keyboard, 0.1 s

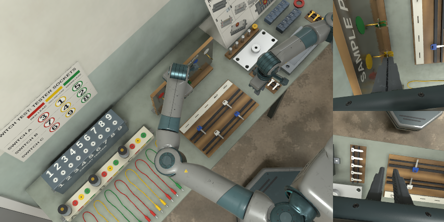R 270 1667 699, 0 100 0, -70 0 -71, 20. L -93 1647 686, -10 99 9, 70 13 -70, 1. Base. Camera 1813, -8 94 34, 100 8 0

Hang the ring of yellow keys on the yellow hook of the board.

L> a1 f1 w1 x1
